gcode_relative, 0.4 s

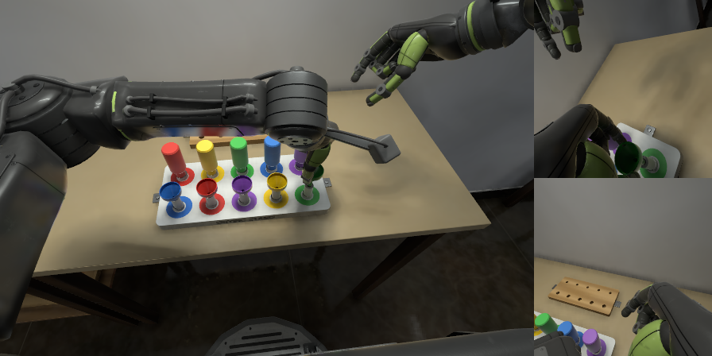R 455 -210 239, -8 58 -81, 100 1 -8, 37, tips 15 11 125, 15 82 125, 6 44 74, -10 40 66, -22 39 59. L 391 -128 110, -2 4 -100, -82 57 4, 23, tips 15 -20 124, 15 -70 125, 7 -45 63, -10 -42 56, -22 -42 51. Base. Camera 96 -10 486, 60 -6 -80, -10 -99 0

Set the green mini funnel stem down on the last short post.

T1 G91 G1 X0.0 Y0.0 Z0.0 A0.0 B0.0 C0.0 S36.8
T2 G91 G1 X1.0 Y0.2 Z-7.5 A-0.2 B0.0 C0.0 S7.6
